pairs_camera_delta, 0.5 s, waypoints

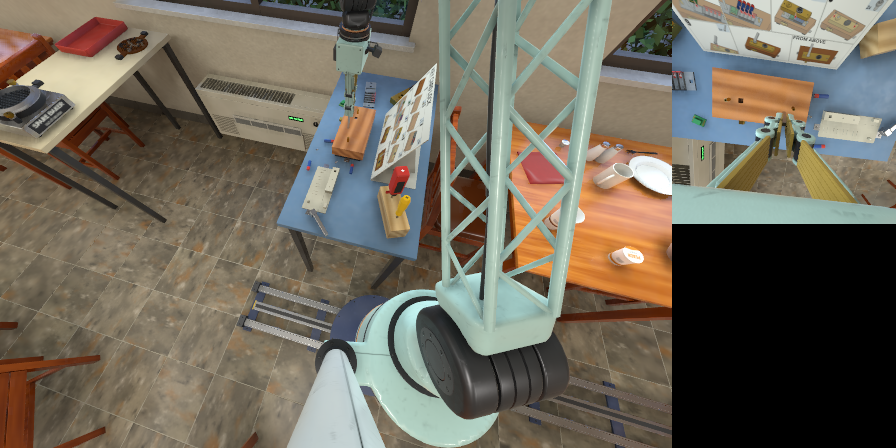R 52 -445 869, -1 45 89, -26 86 -44, 6. Base. Camera 792, 0 -43 -90

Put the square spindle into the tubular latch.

position x=+37 y=-88 z=+60 rotation rx=+1.0 ry=+0.3 rz=-0.2 grip=-6 | base forward=+0 left=+0 turn_left=+0.0
